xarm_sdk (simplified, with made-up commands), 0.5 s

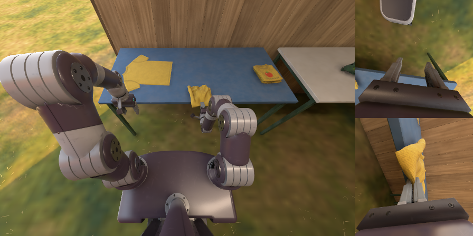R 558 -192 8, 98 -1 -18, 18 0 98, 7. L 367 256 201, 0 0 -100, 0 100 0, 60. Base. Head 0 60. Camera 9 0 750, 50 0 -87, 0 -100 0
right.set_servo_cartesian([557.7, -191.7, 7.7, 100.4, 0.3, 89.5])
right.set_gripper_position(68)
left.set_servo_cartesian([367.2, 256.4, 200.7, -179.9, 0.0, 179.9])
left.set_gripper_position(540)
base.move(0.0, 0.0, 0.0)
head.move(0.0, 60.0)

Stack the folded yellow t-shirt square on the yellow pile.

right.set_servo_cartesian([559.8, -191.5, 34.9, 108.8, -0.1, 89.4])
right.set_gripper_position(60)
left.set_servo_cartesian([367.4, 256.4, 200.7, -179.9, 0.0, 179.9])
base.move(0.1, -0.1, 0.0)
